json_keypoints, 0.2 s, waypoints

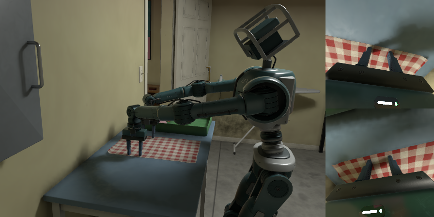R 613 -126 14, 1 0 -100, -100 -2 -1, 45. L 607 130 14, 1 0 -100, 100 1 1, 46. Base. Camera 188 1324 561, 22 -94 -25, -97 -23 2
{"right": {"points": [612.3, -126.1, 133.7, 646.0, -125.4, 13.9, 580.6, -126.6, 13.4]}, "left": {"points": [606.5, 130.1, 133.7, 640.1, 130.7, 13.9, 574.3, 130.0, 13.5]}, "base": [0.0, 0.0, 0.000]}

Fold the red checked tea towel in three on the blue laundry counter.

{"right": {"points": [606.2, -127.0, 128.6, 630.2, -126.2, 8.8, 584.6, -126.6, 8.4]}, "left": {"points": [600.7, 129.5, 128.6, 624.3, 130.2, 8.7, 577.8, 129.7, 8.5]}, "base": [0.3, 0.0, 0.000]}
